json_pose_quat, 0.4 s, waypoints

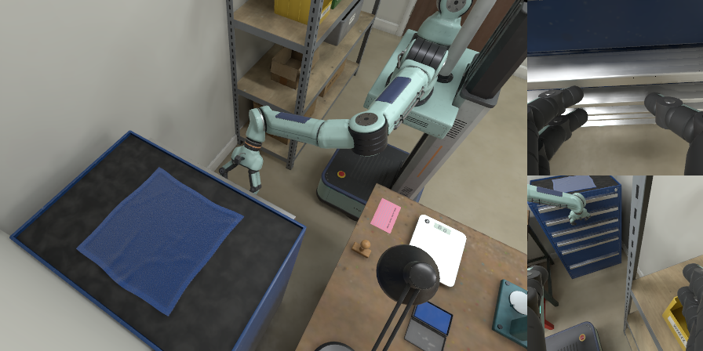R 410 -43 1231, 28 78 -55, 92 -39 -9, 152, tips 0 -92 177, 15 90 178, -15 90 178. L 429 812 803, 0 64 -77, 100 1 0, 70, tips 0 46 176, 15 -46 178, -15 -45 178. Camera 58 1278 1811, 27 -48 -84, -85 -52 3
{"right": {"position": [0.410, -0.043, 1.231], "rotation": [0.293, -0.747, -0.468, -0.371], "gripper": 0.152, "thumb": [0.000, -0.092, 0.177], "index": [0.015, 0.090, 0.178], "middle": [-0.015, 0.090, 0.178]}, "left": {"position": [0.429, 0.812, 0.803], "rotation": [0.241, -0.661, -0.669, -0.240], "gripper": 0.070, "thumb": [0.000, 0.046, 0.176], "index": [0.015, -0.046, 0.178], "middle": [-0.015, -0.045, 0.178]}}

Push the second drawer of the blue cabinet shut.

{"right": {"position": [0.411, -0.043, 1.231]}, "left": {"position": [0.427, 0.800, 0.809], "rotation": [0.238, -0.664, -0.667, -0.240], "gripper": 0.069, "thumb": [0.000, 0.047, 0.177], "index": [0.015, -0.045, 0.178]}}
